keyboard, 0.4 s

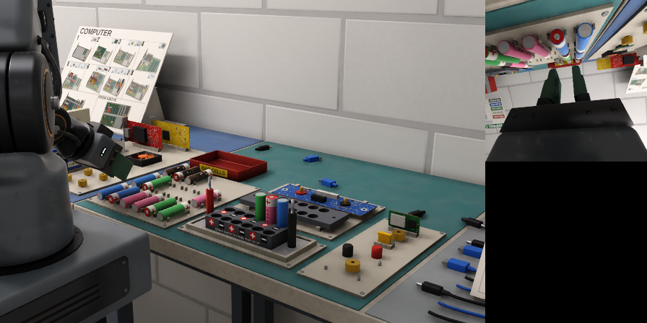R -235 342 1097, 49 63 60, -77 0 64, 22. Base. Camera 1213, 0 29 96, 100 1 0

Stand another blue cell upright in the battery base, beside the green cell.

> f11 s2
